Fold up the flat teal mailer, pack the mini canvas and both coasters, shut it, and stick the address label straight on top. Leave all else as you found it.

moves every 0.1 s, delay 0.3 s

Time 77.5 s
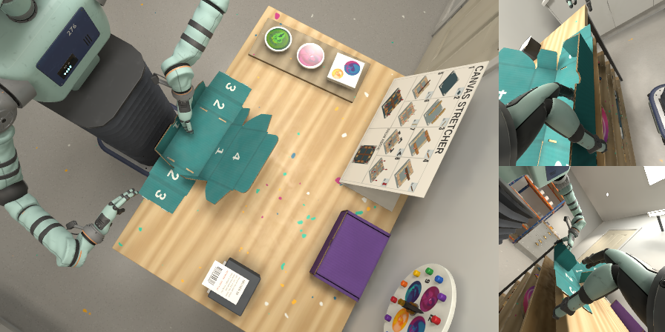C579 R411749269546575548550433556080t517489603i518590604m504590605e324742278 L453755341498598520489480597081t513509603i518411604m504408604e486678414

R500501501500500500500 Lt499498500m499496500
hold
Lm499497500
R500499500500500500500
hold
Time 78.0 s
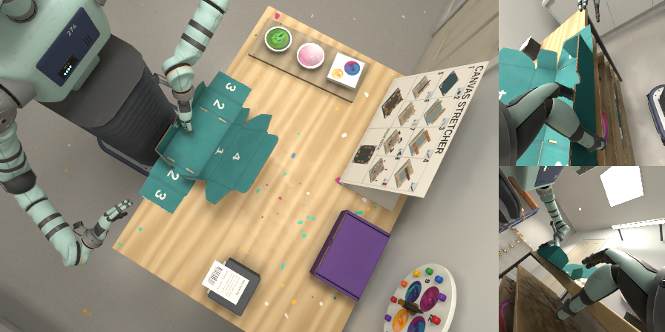C579 R405761264567550556538413532080t513489603i518589604m504590605e326747286 L453755341498598520489480597081t513505603i518411604m504409605e486678414

Lm498497501
R500498501 Lm498498501
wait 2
Lt500500501
hold
L500504502t501500500m499499500
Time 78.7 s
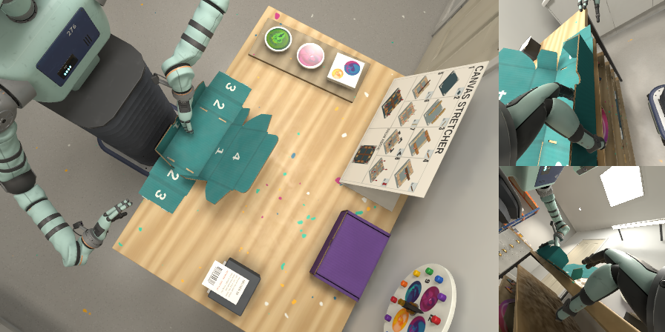C579 R405760264567550556538413532080t513489603i518589604m504590605e326747286 L453755341498598520490480597081t513506603i518411604m503409605e486678414

hold
hold
hold
hold
Lm498500501
hold
hold
Lt499500500
hold
Lm499501501
hold
hold
hold
Lm499501502
hold
Lm499502502
hold
hold
Lm499502501
hold
hold
hold
Lm499502500
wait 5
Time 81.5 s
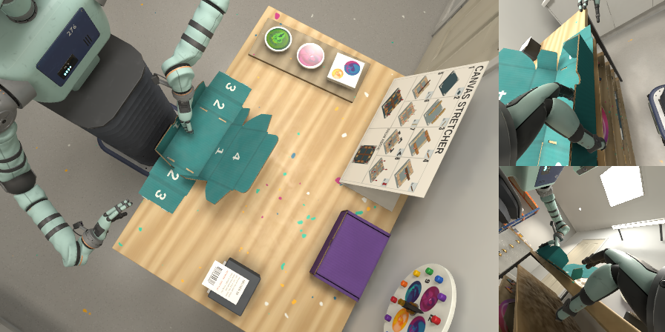C579 R405761264567550556538413532080t513489603i518589604m504590605e326747286 L453755341498598520490480597081t513506603i518411604m503410605e486678414

Lm499503502
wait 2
R503517503503500497500e516507507
R506535506505500493500e537516516
R509538511505500493500e543516519
R512532516505500495500e539512518
R516517522503500497500e526509520 Lm499503502
R517502525e513507523
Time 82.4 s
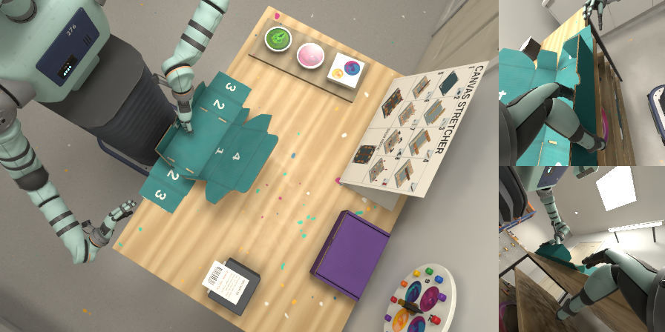C579 R407770266570542558532409527080t513489603i518589604m504590605e334750289 L453755341498598520490480597081t513506603i518411604m503410605e486678414

R512482519498500501500
R507466512498500502500 Lm499503501
R505457510498500503500
R507453511498500503500e485501508 Lm499504501
R513455515498499502500e484498497
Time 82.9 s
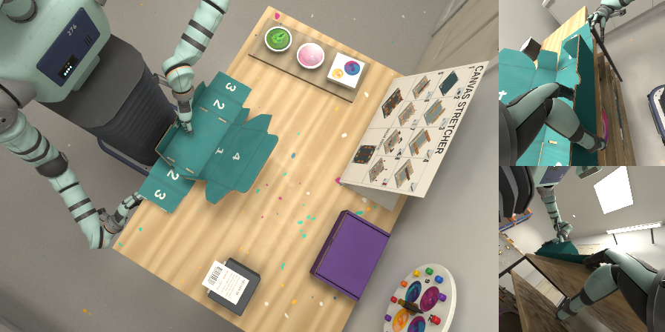C579 R414772276571538559529408525080t513489603i518589604m504589605e345755301 L453755341498598520490480597081t513506603i518411604m504410606e486678414

R520460519499497503500e488496490
R526468520505499509500e498498494
R530475519512503515500e502500498
R528482518517507519500i500502499e497501502
R523486515520511522500e495501506
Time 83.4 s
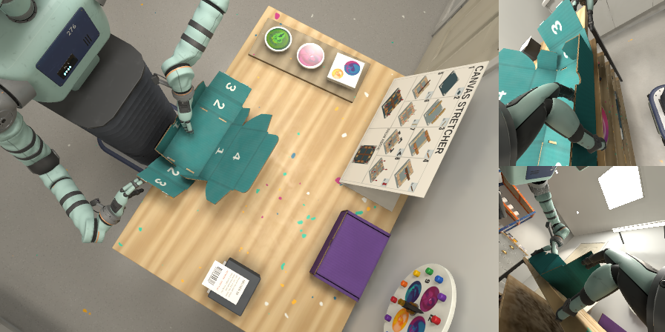C579 R422750284566545559536411528080t513489603i518588605m504589605e338755303 L453755341498598520489480597081t514506603i518411604m503410605e486678414

R520489512521512524500i500502499e497501506
R520490509522511524500e500500501
R520492506523510524500e502499494 Lm500504501
R520493504523510524500e504498489
R519496502522510524500e507498488
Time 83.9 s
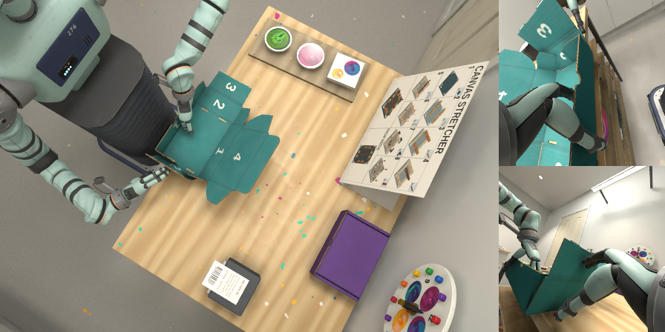C579 R434742291558549565567426495080t513489603i518589604m504589605e337755303 L453755341498598520489480597081t513506603i518411604m503410605e486678414

R517499500522511524500e509498489
R516503497521513524500e510498491
R516507495520514524500e513499492
R519511491519512522500i500499500e519498489 Lm500505502
R523515488517508520500i500498500e525496484
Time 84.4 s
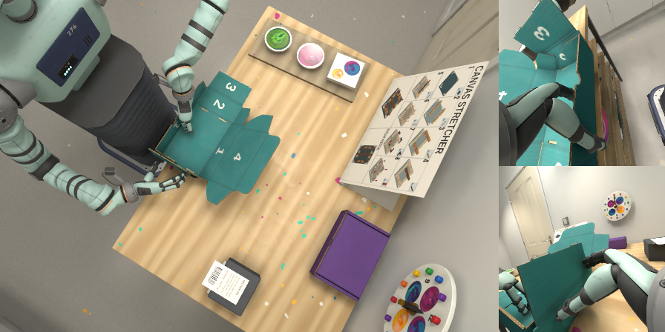C579 R445740293550542576587479454080t513489603i518590604m504589605e340754298 L453755341498598520489480597081t513506603i518411604m503410605e486678414

R526516488513500516500t501502501i500499501e530492479
R527516491509492511500
R522509499506481505500t501503501
R513501507503474500500
R499492511501481498500t502503501
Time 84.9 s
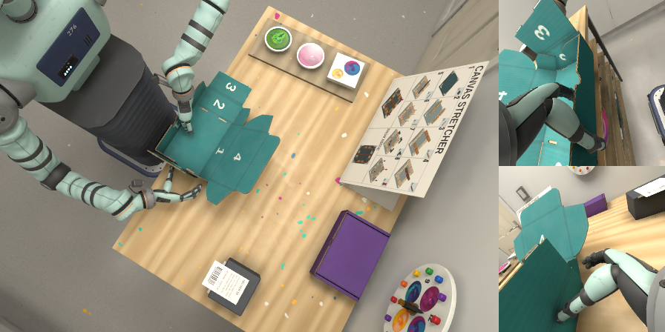C579 R457748287544536583580526446080t512488603i518589604m504589605e352752290 L453755341498598520489480597081t513506603i518411604m504410605e486678414

R487486513501491500500t502503501
R482485514501495505500t503502501
R484488514502496509500t503501501 Lm499504501
R491492510502499509500t503500500e498496494
R498494506501503506500e500499498 Lm499502501
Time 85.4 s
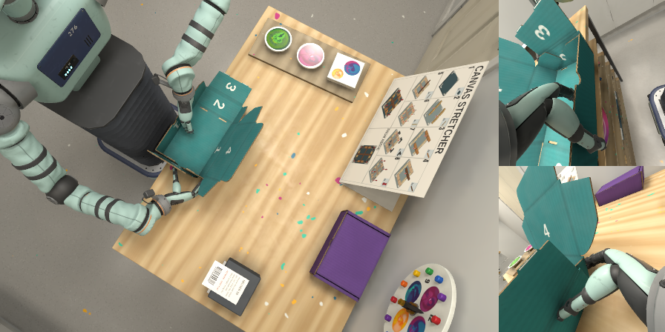C579 R457746291515532594592531475080t512491603i517590604m504589605e361745279 L453755341498598520489480597081t513506603i518411604m504411605e486678414

R501496506499508504500t502499500e496502502 Lm499501501
R501498508496512502500m500497501 Lm499500501
R499499509493513499500t501499500m500496501
R499500509493512495500 Lm499499501
R499502507493509492500m500497500 Lm499497501
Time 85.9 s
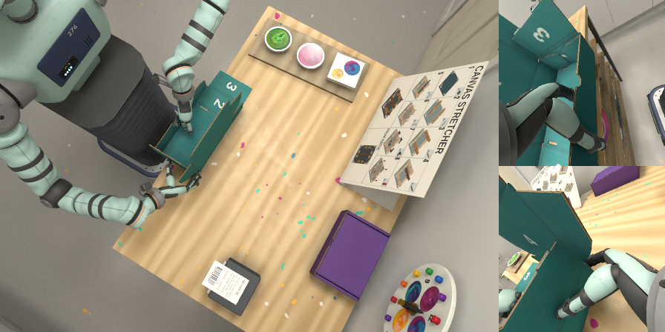C579 R454743295517533593586542470080t513490604i518589604m503592605e358743276 L453755341498598520489480597081t513506603i518411604m504413605e486678414

R499504506493506491500m500499500 Lm500495501
R500504506495504493500t497502501m500501500 Lm500494500
R500503504497504497500t494502500 Lm500492500
R499502500496512499500t492501500e495509520 Lm500491499
R499500495493521500500t490501500 Lm500490499
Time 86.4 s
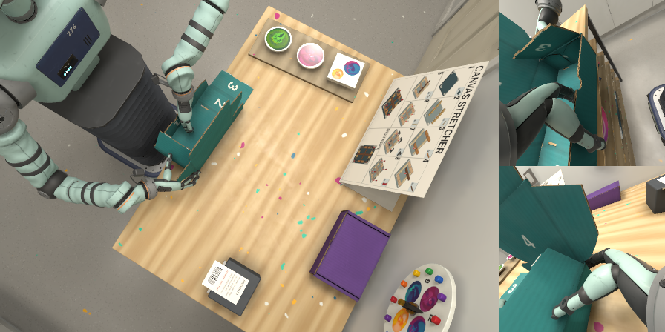C579 R454744297535540585583528452080t520489603i518589604m503588605e352748283 L453755341498598520489480597080t513506603i518411604m503416606e486678414

R499498493492524499500t489502500 Lm500489499
R499497494492521498500t489505501 Lm500489499
R500498496494514498500t490508502 Lt500502501m500489499
Rt491511503 Lt500504500m500488498
Rt492513504 Lt500504500
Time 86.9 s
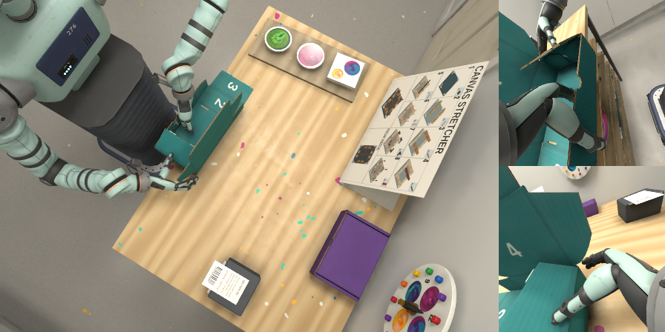C579 R454744294557546568567522429080t516483601i518589604m503589605e349753293 L453755342498598520489480597080t513506603i518411604m503414606e486678414

Rt493514504 Lt500503499m501488498
Rt493515504 Lm501487498
Rt493516504
Rt494517504 Lm501486497
Rt494516504
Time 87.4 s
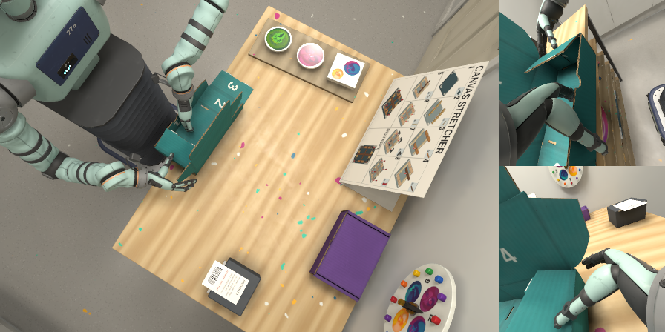C579 R454743294562548562561520424080t512483601i518589604m503589605e349755299 L453755342498598520489480597081t513511603i518411604m503413606e486678414

Rt494516503 Lm500485497
hold
hold
Lm500490498
Lm500493499
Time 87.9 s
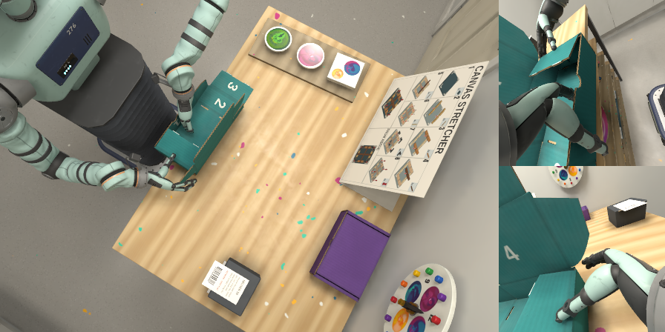C579 R454743294562547562561520423080t513489603i518589604m503589605e349755299 L453755342498598520489480597081t513511603i518411604m504409605e486678414

Lm500495499
Lm500496500
Lm500497500
Rt493511502 Lt500499501m500498500
Lm500499500
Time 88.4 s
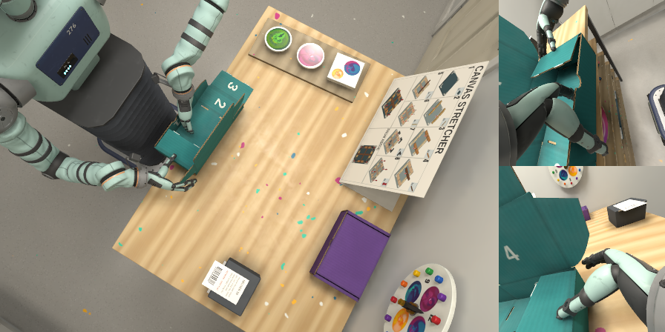C579 R454743294562547562561520423080t513491604i518589604m503589605e349755299 L453755342498598520489480597081t513511603i518411604m504405604e486678414

R500502499498501500500t496512502i500498501m500498500 Lm500500501
R492500505493506499500t499513501i500492501m500492500e488502510 Lm500501501
R484497512488511497500t499514501i500488501m500489500e477503516 Lt499498500m500502501
R482493515481509494500t497511500i500488500m500489500e474503518 Lm500502501
R485490514476503491500t495508499i500490500m500488500 Lm500502501
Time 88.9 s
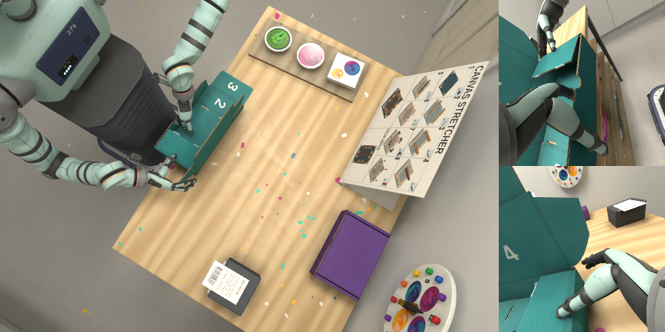C579 R454743294562548562561520423080t513492604i518588604m503589605e349755299 L453755342498598520489480597081t513511603i518411604m504405604e486678414

R490490512476494491500t494502499i500490500m500488500 Lm500503501
R495492510479487493500t495503500i500496500m500495500
R501495509484481500500i500496500m500496500 Lm499504502
R506499508488477508500t496505500 Lt500499500m499505502
R509502506492476517500t497497500m500498500e529470431 Lm500506502
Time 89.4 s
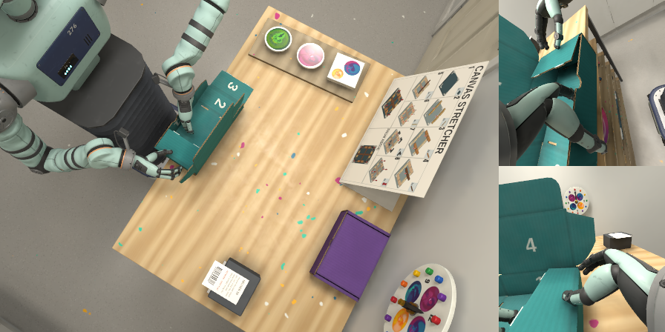C579 R447740300572557540556486418048t517511605i518571606m503572606e337755303 L453755341498598520489480597081t513510603i518411604m504407604e486678414

R511503504494477523500t496494500e541461431 Lt500498500m500506502
R510502499492474526500t496492500e547447433
R506500495488469526500t496493500e547442444 Lt500498500m500506502
R504500492482464517500t497496500e540452465 Lt501497501m500507502
R503501491478460505500t500501500e529470483
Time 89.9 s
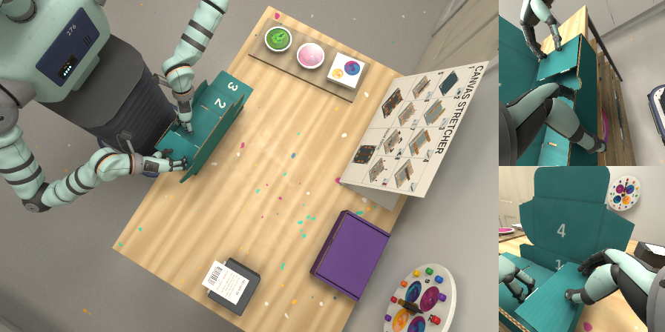C579 R449740304540576551586487451039t515515604i518567606m504567605e347742272 L453755341498598520489480597081t513508603i518411604m503408605e486678414

R502504492480462491500e508494497 Lm500508502
R500508494486467479500m498503502e487515508 Lt500499500m500509502
R498512498494475472500m498505502e472530518 Lm500510503
R498514500500482471500m497505502e468534524 Lm500510503
R500513502498483478500m497505502e481522517 Lm500511503
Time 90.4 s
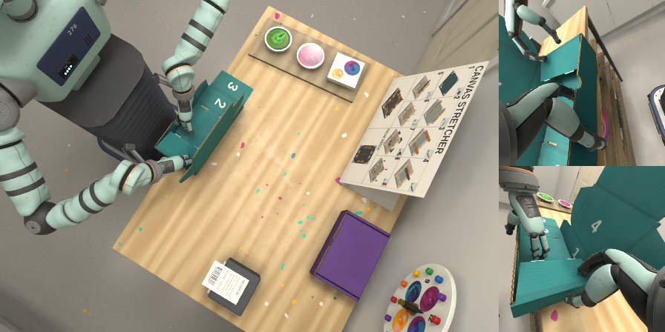C579 R450741300499596528597495522042t512511604i518567606m505564604e364722256 L453755341498598520489480597081t514505604i518411604m504407605e486678414

R502510503493481487500e499507507
R503508504490479491500e509500501 Lt499500500
R502507505489479492500m500497501e512498499 Lm500511502
R502507505486482495500m500496500e514496497
R502507505483486498500m501496500
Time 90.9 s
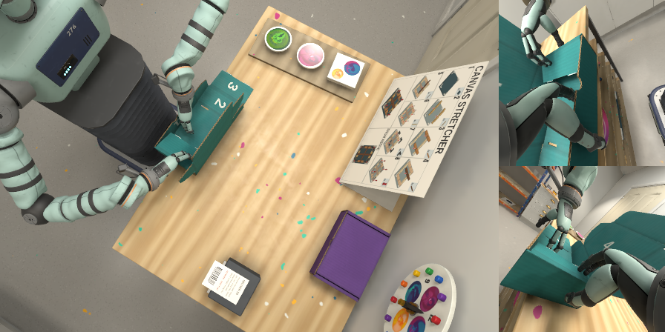C579 R450746300527593526572463558046t512511604i518567606m501572606e354733263 L453755341498598520489480597081t514505603i518411604m503409605e486678414

R502506505480492502500m501497499 Lm500511501
R502506506478498504500i501498500m501497499
R502504504485500503500m501498499
R501501502494500502500i501497499m501499499
hold
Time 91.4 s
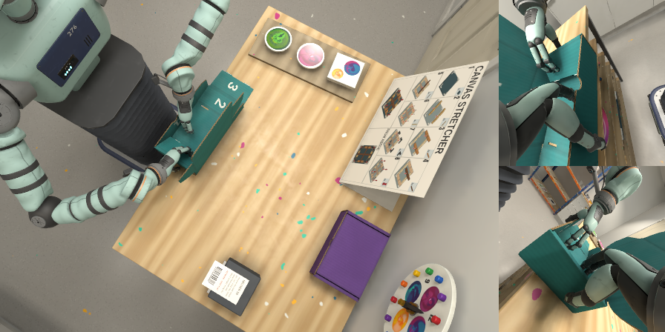C579 R452749302526596504553482583044t512511604i517569606m502568606e361730261 L453755341498598520489480597081t513506603i518411604m503411605e486678414

Lm500506502
Ri500498500m500501500 Lm500505502
Lm500504502
Lm500503502
Ri499498500
Lm500502501
Ri499497501
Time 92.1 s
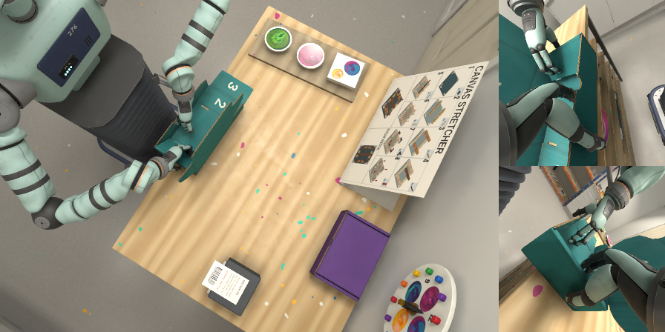C579 R452750302524597495554491584043t512511604i518568605m503567605e365727260 L453755341498598520489480597080t513505603i518411604m503414605e486678414

Ri500497501 Lm500501501
Lm500500501
hold
Lm500499501
hold
Lm500498500
hold
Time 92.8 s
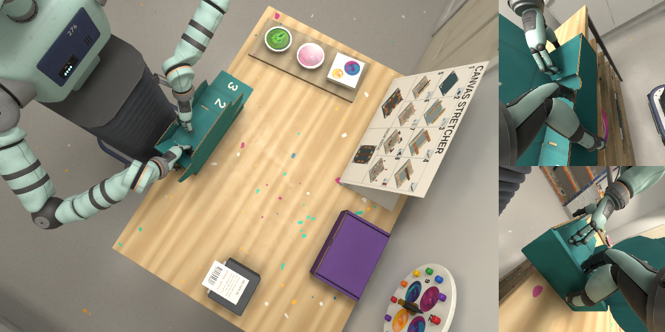C579 R452750302524597495553491584043t512511604i517567606m503567605e365727260 L453755341498598520489480597081t513505604i518411604m503413606e486678414

Ri500499499 Lm500497500
hold
Lm500496501
hold
Lt501500500
Ri501499500 Lm500495500
hold
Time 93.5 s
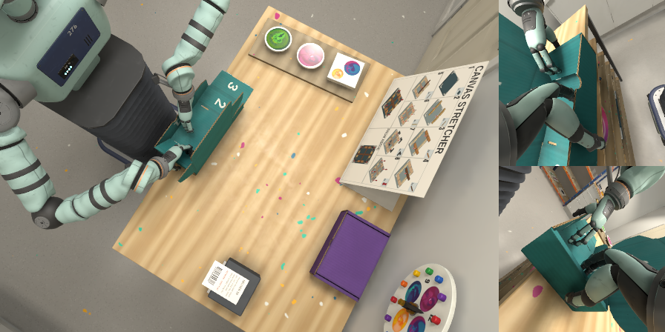C579 R452750302524597495553491584043t512511604i517567605m503567605e365727260 L453755341498598520489480597081t513505603i518411604m504412606e486678414

Lm499494500
hold
Lt499500500m499494499
Lm499493499
Ri500498501
hold
Lm500493499
Lm500492499
Ri499499500
hold
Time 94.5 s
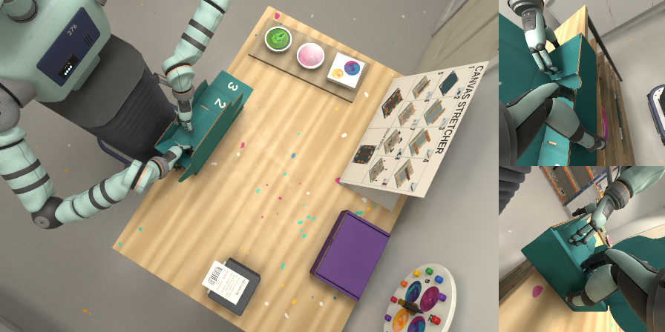C579 R452750302524597495554491584043t512511604i518567606m503567605e365727260 L453755342498598520489480597081t514505603i518411604m503412605e486678414

hold
Lm499491499
Ri500499499
hold
Ri501499499
R500501500498500501500t500505500i501500500m500496500
R502506501495500504500 Lm500490499
R502509501494500506500t500505500m500496500 Lt499500500
R502509499t501500500m500501500
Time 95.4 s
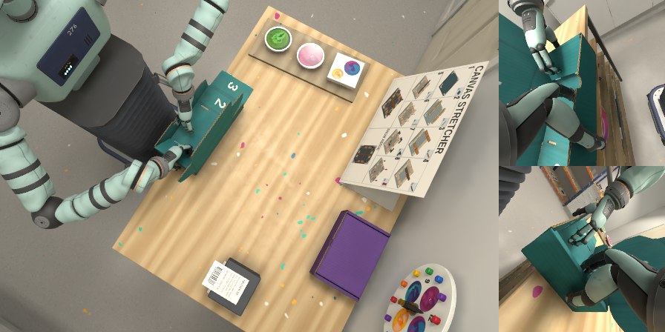C579 R452750302524597495554492584043t512511604i518567605m503567605e365727260 L453755342498598520489480597081t514505603i518411604m503411605e486678414

R501508498t501507499i500495500m500499500
R501507497t501508499
R500506496t500508499i499495500m501497500 Lm499490499
R500503496t500509499i499494500m501496500
R500500496t500509498i500494499 Lm499489498
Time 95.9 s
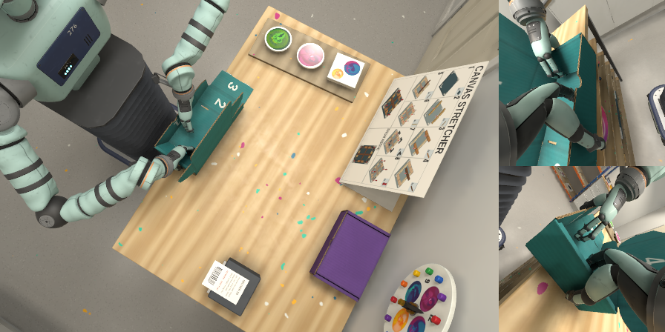C579 R453754302518598489554500584038t513515604i518567605m503565605e368727260 L453755342498598520489480597081t513506603i518411604m504411605e486678414

R500499497t500510498i500493499m500495499
R499498497t500510498i500492499m500495499 Lt500503500m500489498
R499497498t500510498i500492499m500495499 Lt500504500
R498496498t500511497i500491498m500495499 Lt500504499
R498496498t500513497i500490498m500494499 Lt500503499
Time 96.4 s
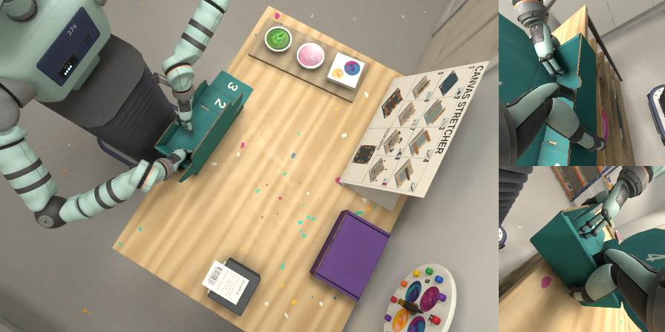C579 R453756300518598489554500584026t513522604i518561605m504561605e368727260 L453755342498598520489480597081t513506603i518411604m503411605e486678414

R498496498t500514496i499490498m500494499
R498496498t500516495i499489497 Lt500501500m499493499
Rt500518495i499488497m500493498
Rt500519494i500487497 Lm499496500
R499497500t501520493i500487496m500492497 Lm499497500
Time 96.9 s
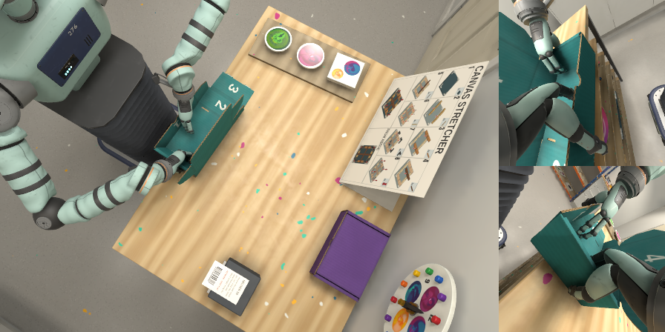C579 R452755299518598489554500584022t513523604i518559605m504558605e367726259 L453755341498598520489480597081t513511603i518411604m504406605e486678415

Rt501521493i500486496 Lm499498500
Rt501522492i500485495m500491497 Lm499499500
Rt501523491 Lm499500500
Rt501524491i499485495m500491497 Lm499500501
Rt501524490i499486495 Lm499501501
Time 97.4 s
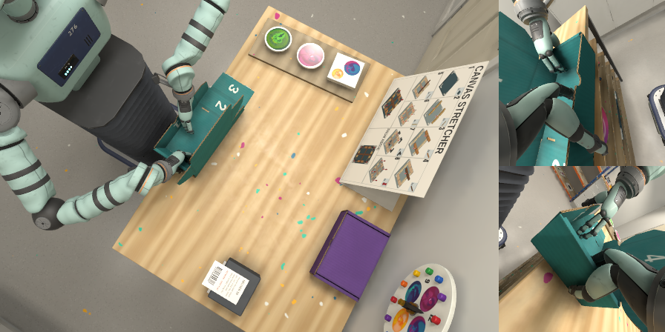C579 R452755298518598489554500584020t513524604i518557605m503557605e366726259 L453755341498598520489480597081t513511603i518411604m504406604e486678415

hold
Rt502524490i499488496m501493498 Lm500501502
Lm501501502
Ri500489496 Lm501501502
Rt502522491i500489496m500494498 Lm501501501
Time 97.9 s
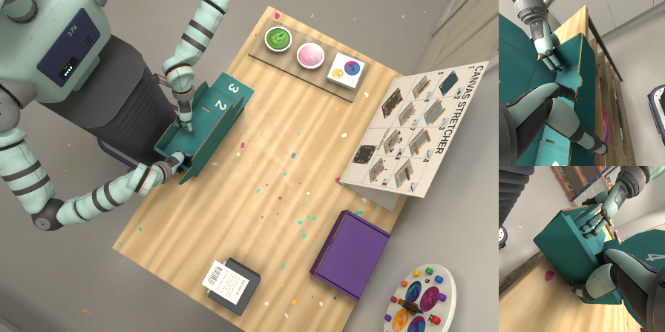C579 R452755298518598489554500584010t512529603i518551604m503551604e366726259 L453755341498598520489480597081t513511603i518411604m502408604e486678414

Ri500489496m500494498
Rm500494498 Lt500499500m502500501
Rt502522490
R500495502m500494497 Lt499499500
Lt499499500m502500501
Lt499499500
